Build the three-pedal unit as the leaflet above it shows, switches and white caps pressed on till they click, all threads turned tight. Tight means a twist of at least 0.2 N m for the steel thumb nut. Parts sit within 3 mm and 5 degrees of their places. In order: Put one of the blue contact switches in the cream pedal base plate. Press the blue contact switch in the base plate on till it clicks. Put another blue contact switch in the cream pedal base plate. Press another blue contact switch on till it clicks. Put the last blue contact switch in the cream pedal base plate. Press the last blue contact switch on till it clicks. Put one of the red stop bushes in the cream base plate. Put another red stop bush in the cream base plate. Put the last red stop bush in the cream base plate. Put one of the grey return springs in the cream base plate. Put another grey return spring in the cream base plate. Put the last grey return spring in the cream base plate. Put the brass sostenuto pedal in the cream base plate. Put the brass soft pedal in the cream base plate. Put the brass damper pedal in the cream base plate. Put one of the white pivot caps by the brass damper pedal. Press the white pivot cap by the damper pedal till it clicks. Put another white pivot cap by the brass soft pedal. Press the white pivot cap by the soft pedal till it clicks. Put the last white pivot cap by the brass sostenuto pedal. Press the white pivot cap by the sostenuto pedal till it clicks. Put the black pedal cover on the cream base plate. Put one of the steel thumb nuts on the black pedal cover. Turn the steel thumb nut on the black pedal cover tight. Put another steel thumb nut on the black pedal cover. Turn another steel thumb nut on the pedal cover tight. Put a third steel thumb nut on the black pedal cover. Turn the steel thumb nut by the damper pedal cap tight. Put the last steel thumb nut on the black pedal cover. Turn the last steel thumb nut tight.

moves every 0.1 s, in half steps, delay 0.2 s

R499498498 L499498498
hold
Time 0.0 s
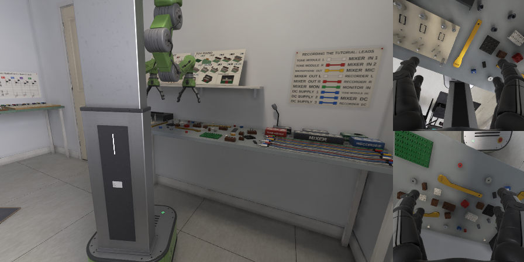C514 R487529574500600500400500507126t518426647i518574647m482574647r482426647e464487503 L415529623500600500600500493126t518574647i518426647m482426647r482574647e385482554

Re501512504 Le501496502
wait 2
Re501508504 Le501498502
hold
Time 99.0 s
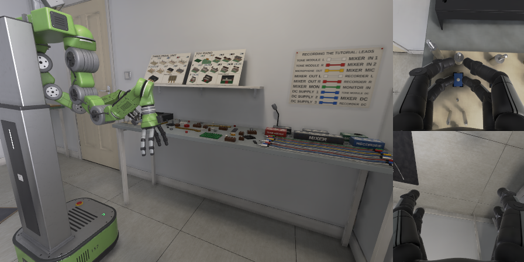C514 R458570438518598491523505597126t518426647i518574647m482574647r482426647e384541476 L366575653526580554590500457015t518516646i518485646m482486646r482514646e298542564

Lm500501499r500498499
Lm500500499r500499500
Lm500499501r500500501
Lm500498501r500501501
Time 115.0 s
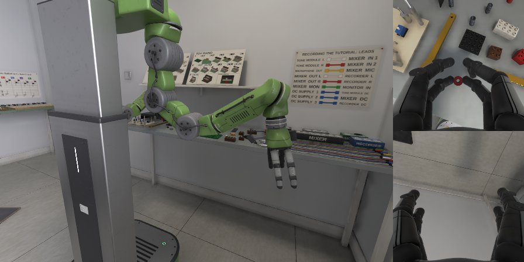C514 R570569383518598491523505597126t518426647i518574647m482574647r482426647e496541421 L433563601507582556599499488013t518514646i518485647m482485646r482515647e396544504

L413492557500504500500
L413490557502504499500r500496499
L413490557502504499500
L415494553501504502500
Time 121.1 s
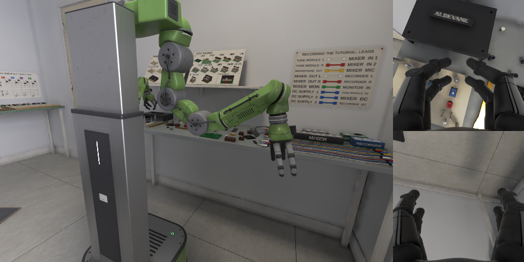C514 R580570404518598491523505597126t518426647i518574647m482574647r482426647e506541439 L406551649511582556598500481024t518520646i518480647m482480646r482520647e392534542

B529498500
B516499500
hold
hold
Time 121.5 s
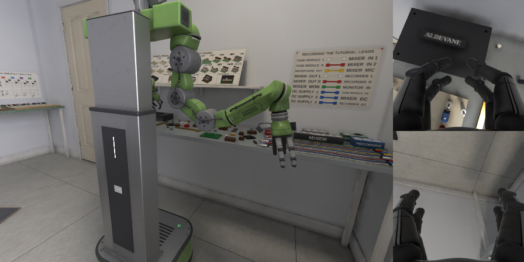C514 R588569418518598490523506597126t518426647i518574647m482574647r482426647e514541454 L413551663511582556598500481024t518520646i518480647m482480646r482520647e400534557

hold
hold
hold
hold
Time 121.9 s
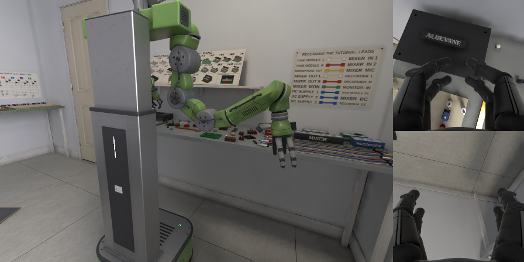C514 R587569417518598491523505597126t518426647i518574647m482574647r482426647e514541455 L412550662511582557598500481024t518520646i518480647m482480646r482520647e401534558

hold
hold
hold
hold
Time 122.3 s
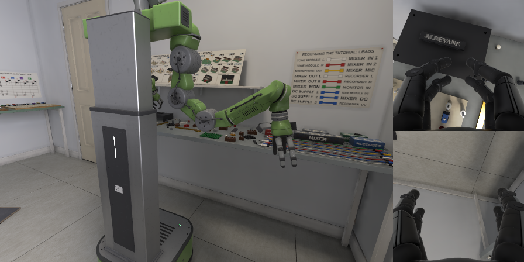C514 R588569418518598491523505597126t518426647i518574647m482574647r482426647e514541455 L413551663511582556598500481024t518520646i518480647m482480646r482520647e401534559

L509502499t500501500i500498500m500499500r500501500
L523504499500502500500
L542508498502506499500t500501500m500499500
L564510498503508501500r500501500
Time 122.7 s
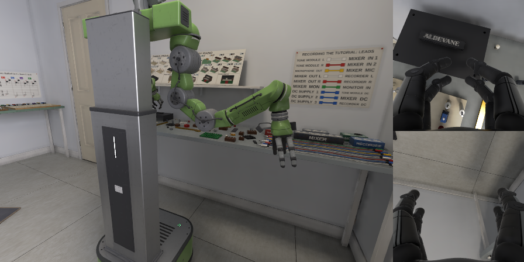C514 R588569418518598491523505597126t518426647i518574647m482574647r482426647e514541455 L414551663511582556598500481025t518521646i518479647m482480646r482520647e401534559

L584514496503508501500
L598516494503510498500
L603518495503510498500
L605518494503512498500
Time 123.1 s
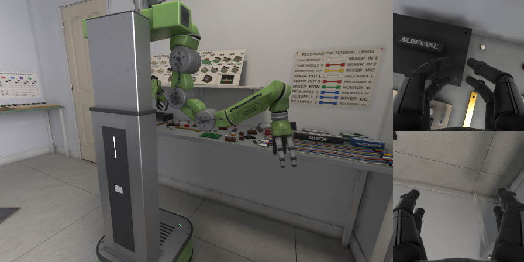C514 R588569418518598491523505597126t518426647i518574647m482574647r482426647e514541455 L430554662514581557597500475027t518521646i518478647m482479647r482521647e406535558

L603518495503512498500
L599518496503510498500
L589514495508510497500
L578512493509510496500
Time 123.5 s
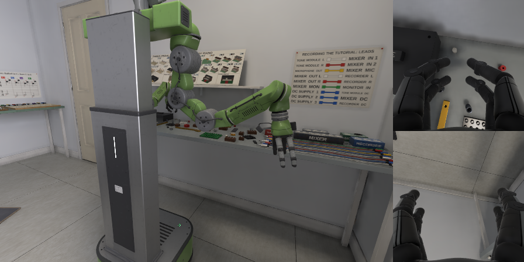C514 R588569418518598491523505597126t518426647i518574647m482574647r482426647e514541455 L452558661519580557595500468027t518521646i518478647m482479647r482522647e414535558

L570512493511508495500
L569512494509508496500
L570514496507508496500
L571512498507508496500
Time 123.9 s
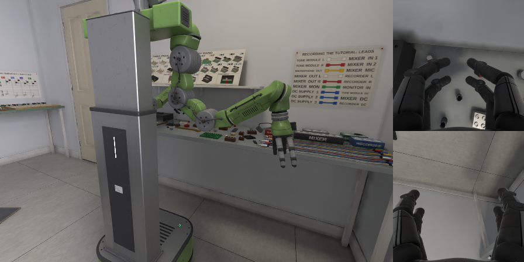C514 R588570418518598491523505597126t518426647i518574647m482574647r482426647e514541455 L470561660525576561592500462027t518521646i518478647m482479647r482522647e420536556

L567516496505508497500
L558516497503506498500
L535520498498504501500
L511524498494502502500
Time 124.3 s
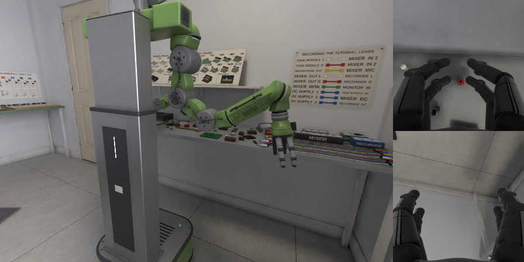C514 R588570418518598491523505597126t518426647i518574647m482574647r482426647e514541455 L485564659530573562590500457027t518521646i518478647m482479647r482522647e426535557

L498518501492500503500
L497510502492500503500
hold
hold
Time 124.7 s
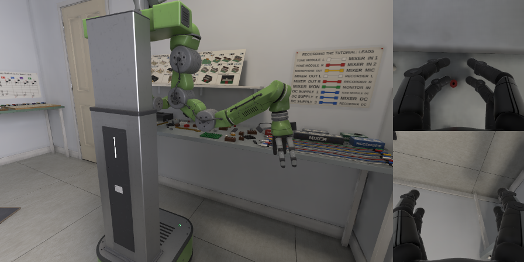C514 R588569418518598491523505597126t518426647i518574647m482574647r482426647e514541455 L489569659529576558590500456027t518521646i518478647m482479647r482522647e429534559

hold
L491498497498500501500
L485502496
L484512498492500503500
L486524500489500505500
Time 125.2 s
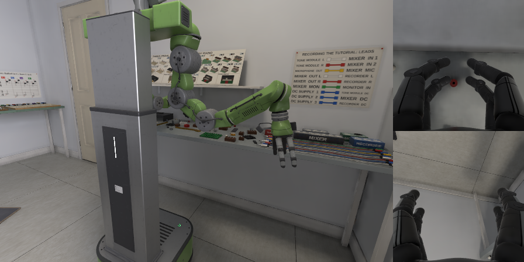C514 R588570418518598491523505597126t518426647i518574647m482574647r482426647e514541455 L488569659528577557590500456027t518521646i518478647m482479647r482522647e429533559

L491530501491500504500
L497532499494500502500
L500524500
L499514498
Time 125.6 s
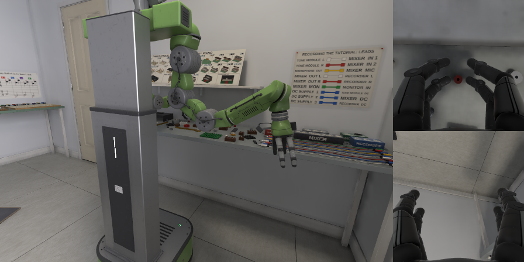C514 R588569418518598491523505597126t518426647i518574647m482574647r482426647e514541455 L486573659526581553590500456027t518521646i518478647m482479647r482522647e429532561

L498506497
hold
hold
L497498499t500498500i500503500m500503500r500497500
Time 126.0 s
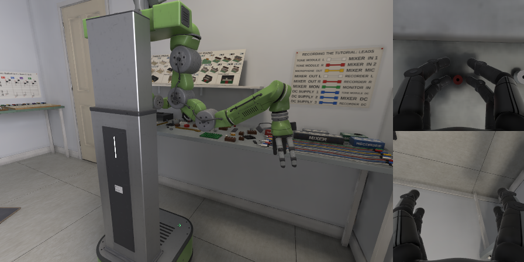C514 R588570418518598491523505597126t518426647i518574647m482574647r482426647e514541455 L486578659526582551590500456027t518521646i518478647m482479647r482522647e429532562

Lt500495500i500505500m500505500r500495500
Li500505500r500495500
Lt500495500i500505500m500505500r500495500
Lt500497499i500506498m500505498r500494498
Lt500499500i500502500m500502500r500498500
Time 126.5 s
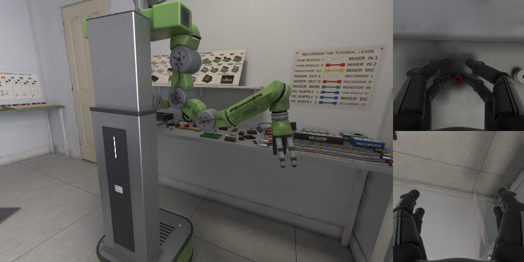C514 R588570418518598491523505597126t518426647i518574647m482574647r482426647e514541455 L486578659526582551590500456019t518517646i518482647m482483647r482518647e429532561

Lt500497499i500506498m500506498r500494498
L497488499t500492497i500512495m500513495r500487495
L497478499t500487494i500518491m500520491r500480491
L497464499506500498500t500503501i500495502m500500501r500500501
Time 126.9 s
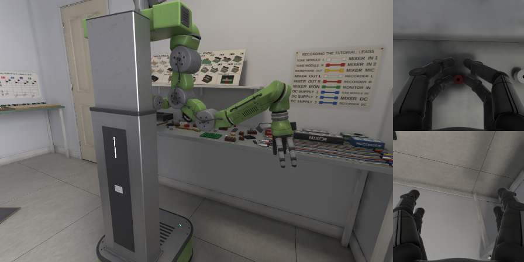C514 R588570418518598491523505597126t518426647i518574647m482574647r482426647e514541455 L486578659526582551590500456012t518514646i518487646m482485646r482515646e429532561

L498458497509500496500m500499501
L498460497511500495500t500506503m500499501
L497472495511500495500
L496484498
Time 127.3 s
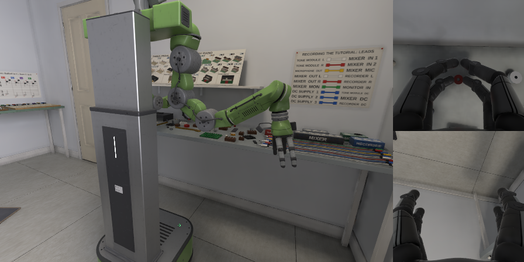C514 R588570418518598491523505597126t518426647i518574647m482574647r482426647e514541455 L486571659527580554590500456006t518512645i518490645m482485647r482516647e428532560

Lm500501500r500498499
L498498501
hold
Lm500502499r500498499
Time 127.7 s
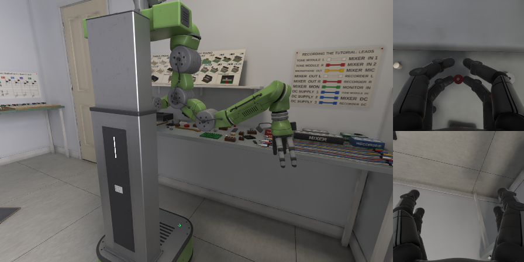C514 R588569418518598491523505597126t518426647i518574647m482574647r482426647e514541455 L486567659529576558590500456012t518514647i518486646m482484647r482516647e427534558

hold
L498494497503500498500m500503499
L498488497505500497500r500498499
L498472497509500496500
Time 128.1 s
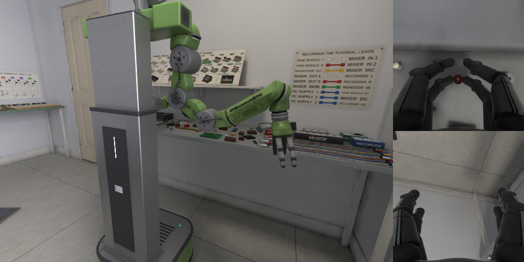C514 R588570418518598491523505597126t518426647i518574647m482574647r482426647e514541455 L486568659528576558590500456013t518514647i518486646m482484647r482515647e427534558

L496454498513500494500
L495446496514500493500m500503499
L496446498513500494500
L496460498509500496500
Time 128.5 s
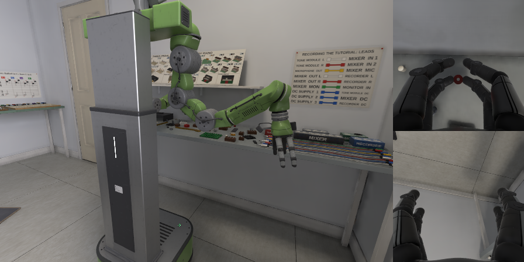C514 R588570418518598491523505597126t518426647i518574647m482574647r482426647e514541455 L486562658531572563590500456013t518514647i518486646m482485647r482515647e426536556

L497472499r500497499
L497488499503500498500m500503499
hold
Lm500504499
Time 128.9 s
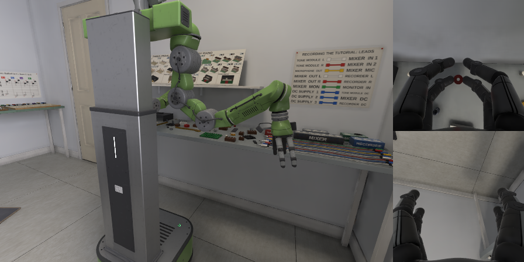C514 R588570418518598491523505597126t518426647i518574647m482574647r482426647e514541455 L485553658533566567590500456013t518514647i518486646m482485647r482515647e425536554

hold
hold
B499503500
Lr500496499 B498510500
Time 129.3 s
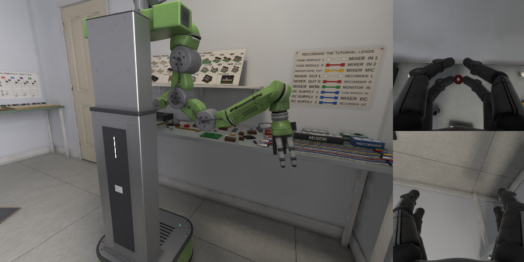C514 R588569418518598491523505597126t518426647i518574647m482574647r482426647e514541455 L485553658534565568590500456013t518514647i518486646m482485647r482515647e425536554

B496517500
B494525500
Lm500504498 B491532500
B490539500
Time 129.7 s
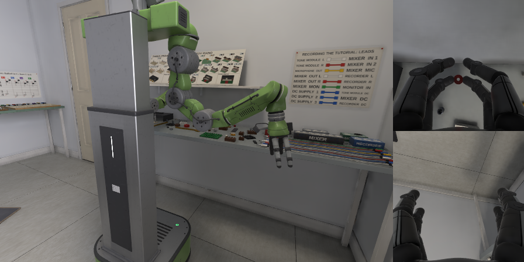C514 R583570419518598491523505597126t518426647i518574647m482574647r482426647e510541456 L481553659533565568590500456013t518514647i518486646m482485647r482515647e421537555

B488545500
L499498498 B487551500
B485555500
B485559500
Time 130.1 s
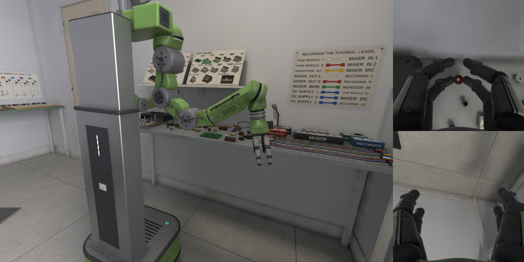C514 R565570422518598491523505597126t518426647i518574647m482574647r482426647e494541459 L463553663534565568590500456013t518514647i518486646m482486646r482515647e405537558

Lm500503499r500495499 B484563500
B483567500
B482569500
B482570500
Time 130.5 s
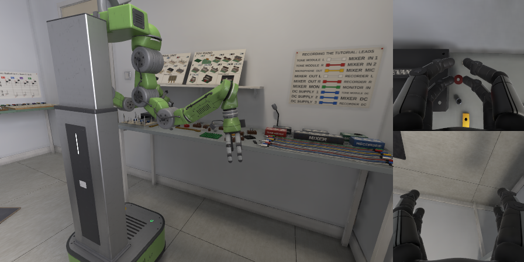C514 R539570427518598491523505597126t518426647i518574647m482574647r482426647e469541464 L436553668534565568590500456013t518514647i518486646m482485646r482515647e379537563

B481570500
L499498498r500495498 B482570500
B482569500
Lm500504500 B483567500
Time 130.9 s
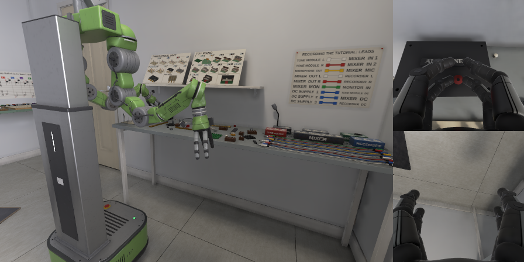C514 R508569433518598491523505597126t518426647i518574647m482574647r482426647e438541470 L405553673534565568590500456013t518514647i518486646m482485646r482515647e349536568

Lr500496498 B483564500
B484560500
B485556500
Lm500505498 B487551500
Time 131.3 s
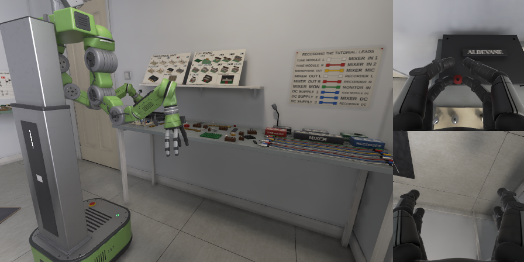C514 R479569438518598491523505597126t518426647i518574647m482574647r482426647e409541475 L376553679534565568590500456013t518514647i518486646m482484647r482514646e319536574

B489545500
Lm500505498 B490539500
Lm500505498 B491533500
Lr500496499 B493526500
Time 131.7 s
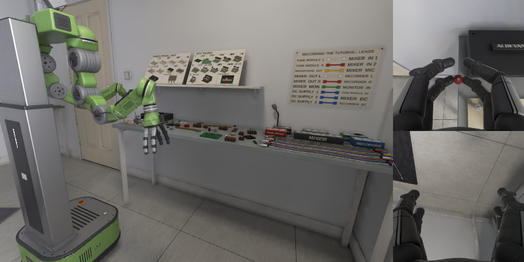C514 R457569442518598491523505597126t518426647i518574647m482574647r482426647e386541479 L355553683534565568590500456013t518514647i518486646m482485647r482514646e297536578

B495518500
B497511500
hold
hold
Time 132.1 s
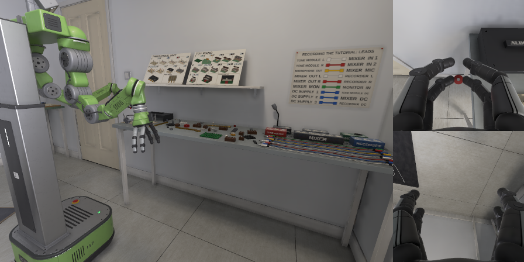C514 R447569444518598491523505597126t518426647i518574647m482574647r482426647e374541482 L344553685534565568590500456013t518514647i518486646m482486647r482515647e285536580

hold
hold
hold
Lr500495498
